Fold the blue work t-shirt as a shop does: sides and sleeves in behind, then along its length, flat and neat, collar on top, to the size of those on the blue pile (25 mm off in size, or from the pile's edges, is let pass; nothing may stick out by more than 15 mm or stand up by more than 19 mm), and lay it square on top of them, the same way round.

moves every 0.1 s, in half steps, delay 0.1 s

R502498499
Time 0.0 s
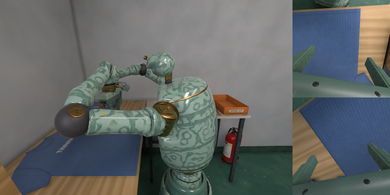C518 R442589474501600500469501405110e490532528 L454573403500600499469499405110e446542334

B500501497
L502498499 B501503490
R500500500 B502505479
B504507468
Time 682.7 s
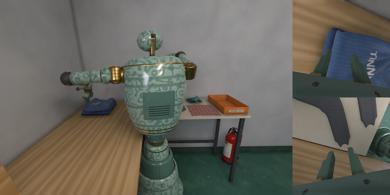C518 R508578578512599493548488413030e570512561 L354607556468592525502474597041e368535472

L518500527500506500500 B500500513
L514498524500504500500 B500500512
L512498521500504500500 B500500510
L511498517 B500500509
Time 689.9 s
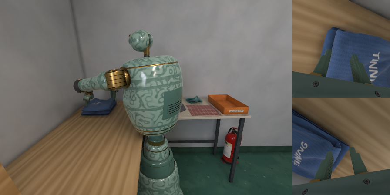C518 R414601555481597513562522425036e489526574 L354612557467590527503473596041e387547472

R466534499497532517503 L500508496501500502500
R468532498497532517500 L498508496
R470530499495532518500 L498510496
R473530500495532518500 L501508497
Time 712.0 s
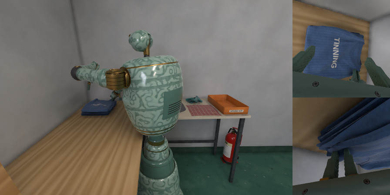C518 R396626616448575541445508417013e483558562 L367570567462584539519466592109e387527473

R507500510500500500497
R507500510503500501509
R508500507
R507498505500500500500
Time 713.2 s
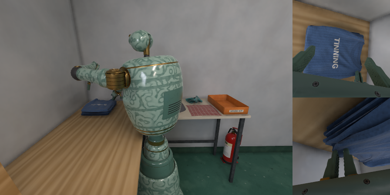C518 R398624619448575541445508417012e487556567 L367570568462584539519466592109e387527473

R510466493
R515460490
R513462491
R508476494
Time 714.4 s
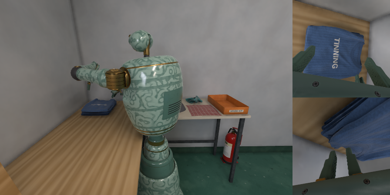C518 R400614612449577537451509413031e494546578 L367570568462584539519466592109e387527473

R494490425492474484509
R491494418492472484500
R490498416491472487507
R488502412490472489500e486494489
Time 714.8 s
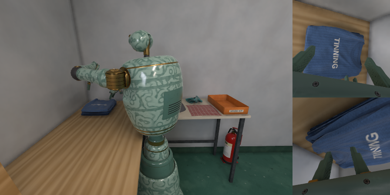C518 R398613596452584523468508406047e494543577 L367570568462584539519466592109e387527473

R489508410491472491507
R487510415489470492500
R488514426489472492500
R490520444492480493500
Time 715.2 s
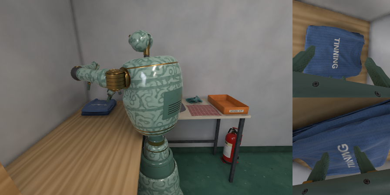C518 R395614578454589507489503401054e490543575 L367570568462584539519466592109e387527473

R495526462496488496500
R497528477
R498524487
R499520494
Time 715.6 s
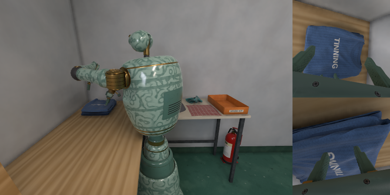C518 R394620571456590501497500400054e488547571 L367570568462584539519466592109e387527473

R500518500
R501518502
R500518500
R501518497
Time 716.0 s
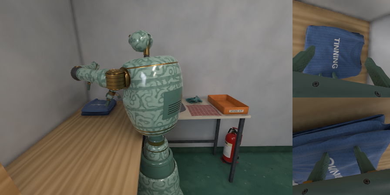C518 R394624571456590501497500400054e487550569 L367570568462584539519466592109e387527473

R500516500
hold
hold
R502500499
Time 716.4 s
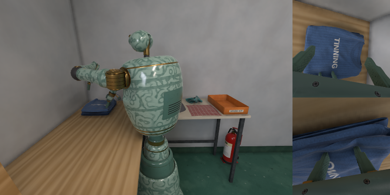C518 R394626571456590501497500400054e486552568 L367570568462584539519466592109e387527473

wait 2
R500502500
R500504500
hold
R502502499
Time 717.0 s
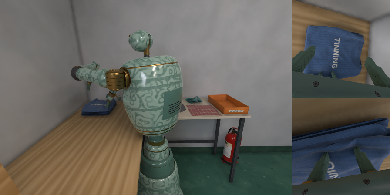C518 R394627571456590501497500400054e486553568 L367570568462584539519466592109e387527473

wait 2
R502500499
R504500500
R507500501
R509500500
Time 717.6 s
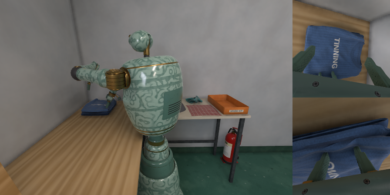C518 R394627571456590501497500400054e487553568 L367570568462584539519466592109e387527473

R509498500
R507496501
R504494500
R504490498
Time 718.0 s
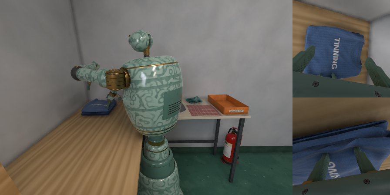C518 R395626571456590501497500400054e488552570 L367570568462584539519466592109e387527473

R502488499
R502486499
R502488499
R502488499500500500503
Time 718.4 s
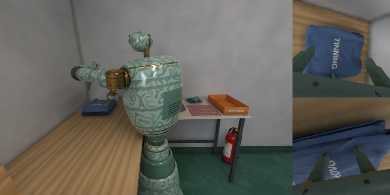C518 R396624571456590501496500400054e489551571 L367570568462584539519466592109e387527473

R502484499e500484504
R502476499500500500504
R507460501
R513446503500500500511
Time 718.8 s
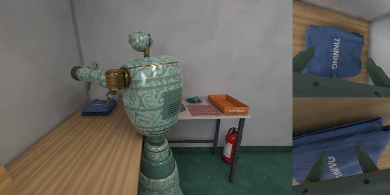C518 R396621571456590501497500400060e489548572 L367570568462584539519466592109e387527473

R518434505502502499500
R524432508501504497512
R533430513502506495500
R542434517501506493513e533442526
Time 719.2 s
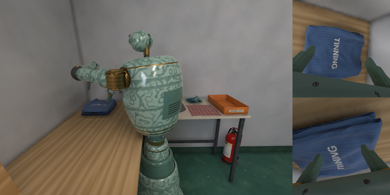C518 R399609572457590503495501400083e493540578 L367570568462584539519466592109e387527473

R553436521502506495500
R559440524500506496508
R560450526500506496500
R554460524500506496504
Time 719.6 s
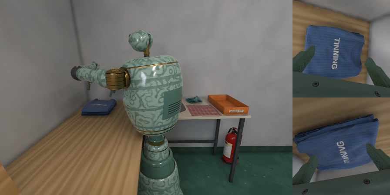C518 R409595577460591506491502400104e502528584 L367570568462584539519466592109e387527473

R543472519500504496500
R529482513
R514492506501502497500
R505496502
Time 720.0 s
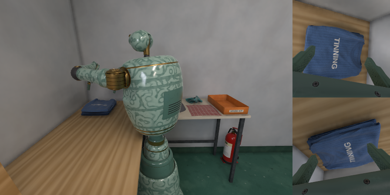C518 R418589581462592507488503401108e510524588 L367570568462584539519466592109e387527473

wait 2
R502500499
L501498497
L498498496 B500500499
L496498493 B500500497
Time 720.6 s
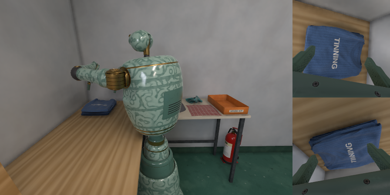C518 R419589581463593508487503401108e510523588 L367570568462584539519466592109e387527473

L496500491500498500500 B500500496
L495500489 B500500495
L492498488500498500500 B500500495
L490498485500496500500 B500500494
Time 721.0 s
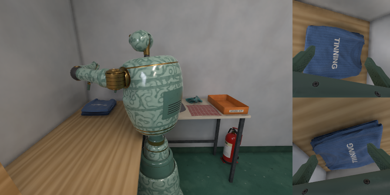C518 R421589583463593508486503401108e511523588 L367570568462584539519466592109e386527473

L489498483 B500500492
L488500481500496500500 B500500491
L488500479500496500500 B500500490
L487500478500496500500 B500500489
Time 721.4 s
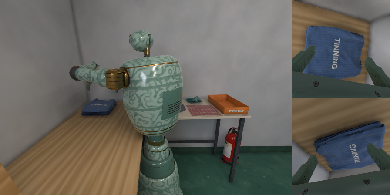C518 R423589584463593509484503401108e514523588 L367570567462584539519466592109e385527473

L485498474500496500500 B500500488
L484498472500494500500 B500500488
L481498471500494500500 B500500487
L480498469500494500500 B500500486
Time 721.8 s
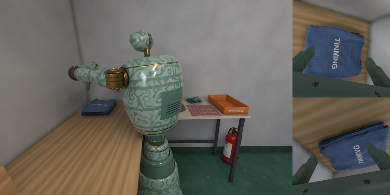C518 R427589587464593510480503402108e518523587 L367570567462584539518466592109e383526472

L480498468500494500500 B500500484
L479500466500494500500 B500500484
L478500464500492500500 B500500483
L475500463500492500500 B500500482
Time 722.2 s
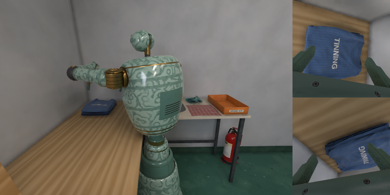C518 R433589591464593512476503403108e523523587 L367570567462584539519466592109e380526472

L476498461500492500500 B500500481
L475498459500492500500 B500500481
L472498458500492500500 B500500480
L472500458500492500500 B500500479
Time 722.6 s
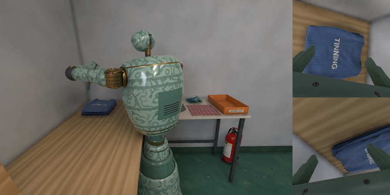C518 R440589595465593514470503405108e530523586 L367570567462584539518466592109e378526472

L472500456498492501500 B500500479
L471498454498492501500 B500500478
L470498452500490500500 B500500478
L469498451500490500500 B500500477
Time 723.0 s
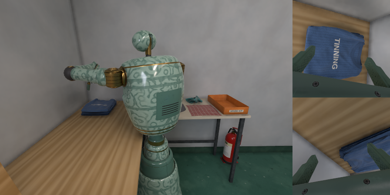C518 R448589599466593516464503407108e537523584 L367570567462584539519466592109e375526473

L469500451500490500500 B500500476
L469500451500490500500 B500500476
L466500450499490498500 B500500476
L465498448499490498500 B500500475
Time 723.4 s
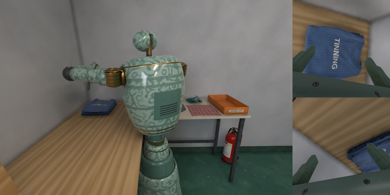C518 R458589603467593518458503409108e545523582 L367570567462584539518466592109e373527473

L467498447500490500500e489494456 B500500475
L467500447500490500500 B500500475
L464500446500490500500 B500500474
L464500444500488500500 B500500474
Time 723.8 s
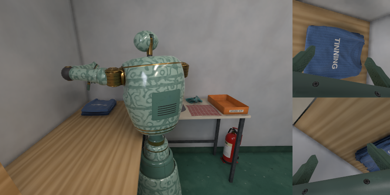C518 R468589606468593521452503413108e554523579 L367570567462584539518466592109e371526473

L464498446498488501500 B500500474
L466498445498490501500 B500500474
L466500445500490500500 B500500473
L465500443500488500500 B500500474
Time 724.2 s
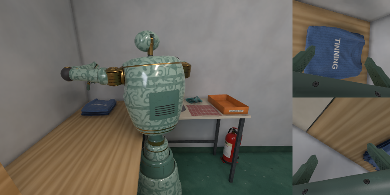C518 R479589609470593523445503416108e563523575 L367570567462584538519466592109e370527474

L464498444500488500500 B500500474
L464498444500490500500 B500500474
L466500445500490500500 B500500473
L466500445500490500500 B500500474
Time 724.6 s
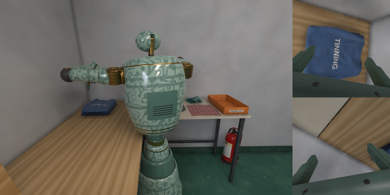C518 R490589611472593525439503421108e571523571 L366570566462584539518466592109e369529474

L466498445500488500500 B500500474
L464498446498488501500 B500500475
L465500448498490501500 B500500474
L467500447500490500500 B500500475
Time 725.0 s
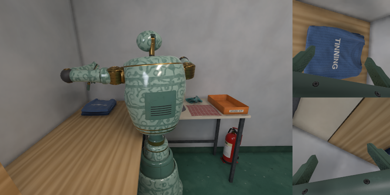C518 R501589612474593527433503426108e579523566 L366570566461584538518466592109e369530474

L467500447500490500500 B500500475
L468500449500490500500 B500500476
L469500451500490500500 B500500476
L469500451500490500500 B500500476
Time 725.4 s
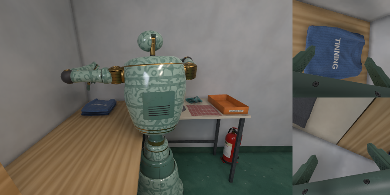C518 R512589612476593529428503431108e586523561 L366570566462584539518466592109e369532474

L469500451499490498500 B500500477
L468500453499490498500 B500500477
L471500454498490501500 B500500478
L472500456498492501500e503510461 B500500478
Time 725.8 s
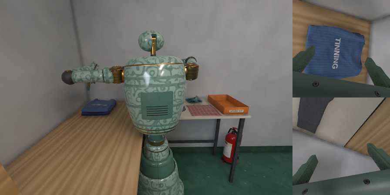C518 R522589611478593531423503436108e592523555 L366570566462584539518466592109e370533474

L472498456500492500500e502514459 B500500479
L472498458500492500500e504512462 B500500480
L473498460500492500500e503508465 B500500481
L476500461500492500500e505508464 B500500482
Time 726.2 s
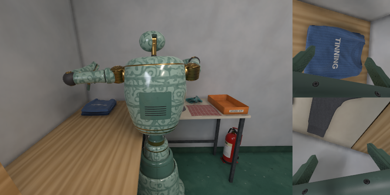C518 R531589610480593532420503441108e598523550 L366570566462584538518466592109e371535474

L477500462500492500500e503510465 B500500482
L478500464500494500500 B500500483
L477500467500494500500 B500500484
L480500468500494500500 B500500485
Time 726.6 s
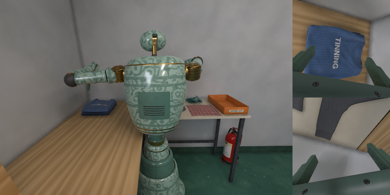C518 R538589609482593533417503445108e602523545 L366570566462584539518466592109e373537474

L480498469500494500500 B500500485
L481498471498494501500 B500500486
L482500473498494501500 B500500487
L483500475500494500500 B500500488
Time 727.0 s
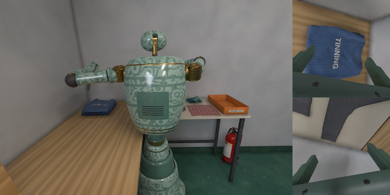C518 R544589608483593534414503448108e605523541 L366570566462584538518466592109e374538474

L487500478 B500500489
L488498479500496500500 B500500490
L488500481500496500500 B500500491
L489500483500496500500 B500500493
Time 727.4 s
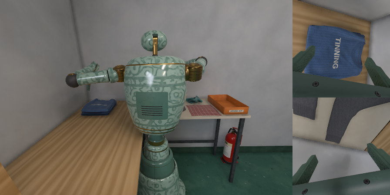C518 R549589606484593534413503451108e608523538 L366570566462584538518466592109e375538474

L490500485 B500500494
L492498488500498500500e502510490 B500500494
L493498490500498500500 B500500495
L496500493 B500500496
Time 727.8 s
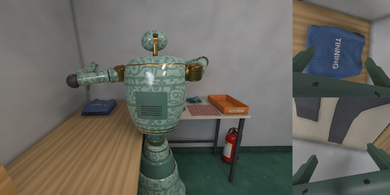C518 R551589606485593535412503453108e609523536 L366570566462584539518466592109e376539474

L497500495
L498500496 B500500498
L498498496
hold
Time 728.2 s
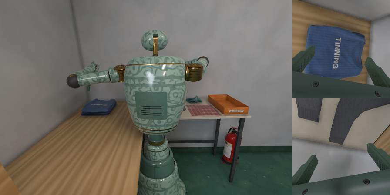C518 R552589605485593535412503453108e610523535 L366570566462584539518466592109e376540474

hold
L497506508498502501495
L494514519497506504485
L491526536498512505500
L488534548496516506485
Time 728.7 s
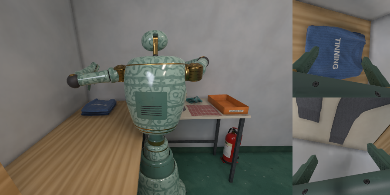C518 R552589605485593535412503453108e610523535 L366571568462584538520467592094e376539476

L482544563493520508500
L480554572492524511485
L478560578493526512500
L477560576495526512485
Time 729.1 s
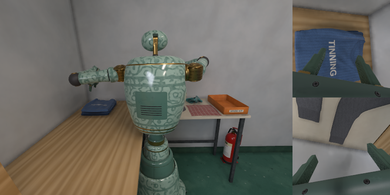C518 R552589605485593535412503453108e610523535 L363581581463584540535473590064e375538486

L475558577495526512500
L477558576492526511486
L477560576492526511500
L475560575495524512488
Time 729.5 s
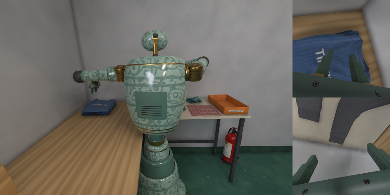C518 R552589605485593535412503453108e610523535 L358593597464583542553481583035e375536501

L474560573495522512500
L475558571495520512491
L477552563495518512500
L480544554495516509496
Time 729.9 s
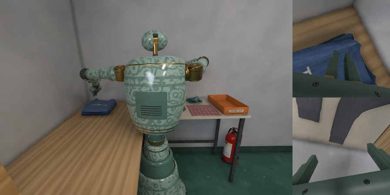C518 R552589605485593535412503453108e610523535 L353606612464583544566490574014e380535520

L486530538498510505500
L490520525500506504500
L495508512
hold
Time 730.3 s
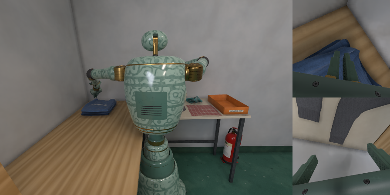C518 R552589605485593535412503453108e610523535 L350614621464582545572495569009e386538532

L500498500500502500500
hold
hold
L500502500
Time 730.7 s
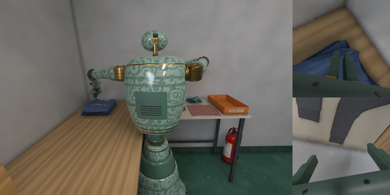C518 R552589605485593535412503453108e610523535 L350614621464582545573495568009e386538532

L498506501
L496510502
L494512501
L494516501
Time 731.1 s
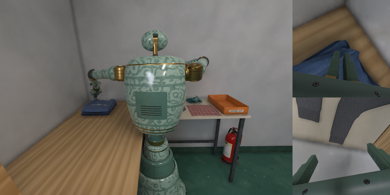C518 R552589605485593535412503453108e610523535 L349616622464582545573495568009e387539533

L492518502
L491520500
L491518500
L491518500
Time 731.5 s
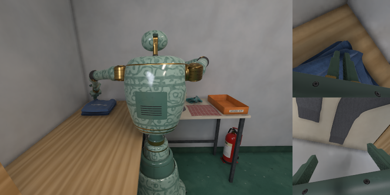C518 R552589605485593535412503453108e610523535 L348620622464582545573495568009e389541536

L489518501
L489516501
L493514499
L493510499
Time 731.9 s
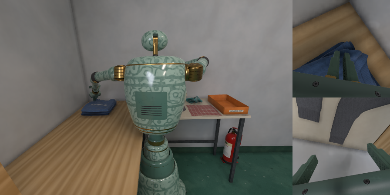C518 R552589605485593535412503453108e610523535 L346624622464582545573495568009e391545538

L496506500
hold
L499502498
hold
